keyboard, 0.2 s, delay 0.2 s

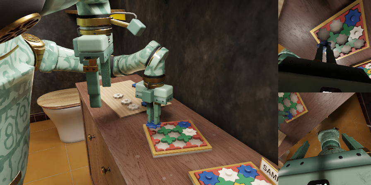R -86 169 457, 0 100 0, -4 0 -100, 110. L 39 347 655, -1 100 1, 82 1 -57, 12. Base. Camera 1169, -1 36 93, 100 3 0

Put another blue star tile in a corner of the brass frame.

L> d7 f6 s22 e1 x12
